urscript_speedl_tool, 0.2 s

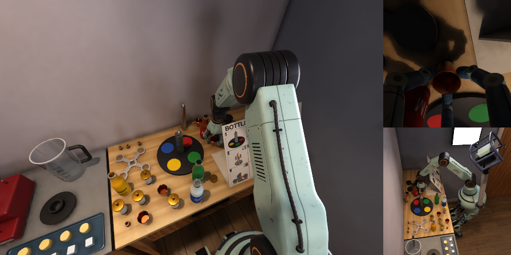R 124 670 531, 1 100 0, -44 0 -90, 36, tips 0 -26 146, 21 12 147, -24 14 146. Base. Camera 712, 0 73 68, 100 0 0

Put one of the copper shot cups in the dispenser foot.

speedl(in_tool([0.000, 0.000, -0.064, 0.00, 0.00, 0.00]), a=5)
rq_move(218)
set_thumb([0.000, -0.020, 0.009])
set_index([0.029, 0.016, 0.017])
set_middle([-0.026, 0.017, 0.016])
set_base([0.000, 0.000, 0.00])
